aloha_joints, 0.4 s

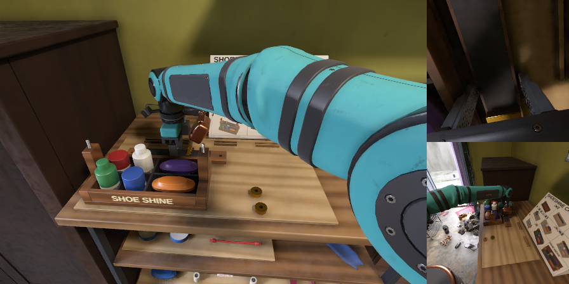R joints -54 26 78 0 75 126, 565 687 834, 0 0 -100, 95 30 0, 58. Camera 98 366 1245, 77 32 -55, 38 -92 -1
[-0.938, 0.460, 1.358, -0.003, 1.315, 2.201, 0.53]

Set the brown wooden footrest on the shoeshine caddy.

[-0.937, 0.462, 1.358, -0.001, 1.316, 2.199, 0.38]
